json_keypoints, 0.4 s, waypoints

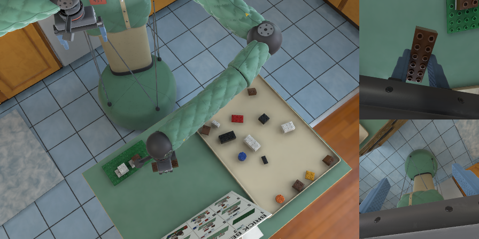R 490 -82 450, 0 0 -100, 0 -100 0, 110. L 827 74 97, 0 1 -100, -100 2 0, 31. Camera 1204 79 1335, -40 7 -91, 22 97 -3
{"right": {"points": [489.1, -82.0, 569.8, 489.7, -17.0, 449.8, 489.6, -147.0, 449.9]}, "left": {"points": [827.6, 73.2, 216.9, 802.2, 74.3, 96.9, 852.8, 73.4, 96.9]}}

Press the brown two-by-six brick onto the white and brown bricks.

{"right": {"points": [489.9, -82.5, 569.4, 489.7, -17.6, 449.4, 489.7, -147.6, 449.5]}, "left": {"points": [789.0, -21.9, 219.6, 779.1, -24.6, 99.6, 798.1, -18.5, 99.6]}}
